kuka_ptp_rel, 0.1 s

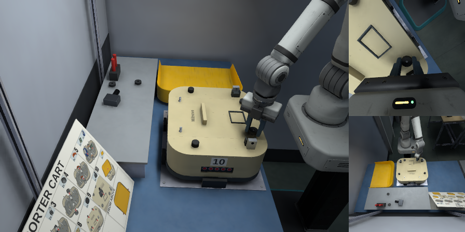R joints -27 11 135 0 34 -30, 375 159 160, 0 0 -100, -84 54 0, 28. Torso joints 577. Base. Camera 664 857 769, -3 -78 -63, -100 -1 6

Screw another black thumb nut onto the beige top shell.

PTP_REL {A1 -0.06, A2 -0.09, A3 0.13, A4 -0.23, A5 -0.23, A6 12.67}
GRIP(0.0)
